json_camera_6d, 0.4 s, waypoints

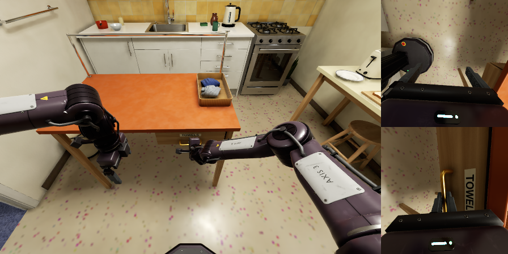R 0 100 853, -21 -11 97, -2 -99 -12, 10. L -247 140 544, 0 70 72, 0 -72 70, 110. Base. Head 0 46. Camera 1412, 0 -70 -72
{"right": {"position": [0.000, 0.100, 0.853], "rotation": [-0.978, 0.042, -0.202, -0.018, -0.993, -0.119], "gripper": 0.010}, "left": {"position": [-0.247, 0.140, 0.544], "rotation": [-1.000, 0.001, -0.005, -0.004, -0.718, 0.696], "gripper": 0.110}, "base": [0.000, 0.000, 0.000], "head": [0.000, 0.800]}

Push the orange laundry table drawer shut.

{"right": {"position": [-0.001, 0.099, 0.854], "rotation": [-0.978, 0.039, -0.206, -0.015, -0.993, -0.117], "gripper": 0.000}, "left": {"position": [-0.247, 0.139, 0.546], "rotation": [-1.000, 0.007, -0.009, -0.012, -0.717, 0.697], "gripper": 0.110}, "base": [0.000, 0.000, 0.000], "head": [0.000, 0.800]}
